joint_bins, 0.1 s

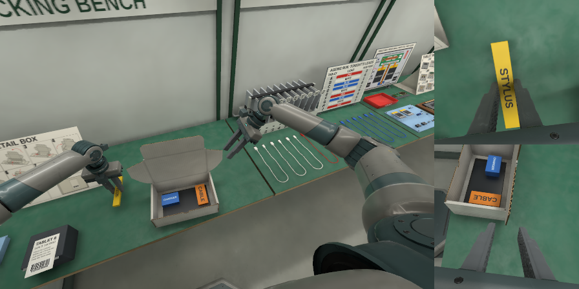R joints 46 51 -48 97 92 -76 -52, 599 -248 192, 4 57 -82, 100 -9 -2, 39. L joints 62 35 -80 78 68 -79 39, 667 255 56, 1 0 -100, -8 -100 -1, 24. Torso joints 826. Base. Camera 133 -28 772, 65 -24 -72, -34 -94 0

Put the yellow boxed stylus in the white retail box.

128 128 128 127 128 128 128 78 129 131 124 147 127 126 127 15 129 128 128 128
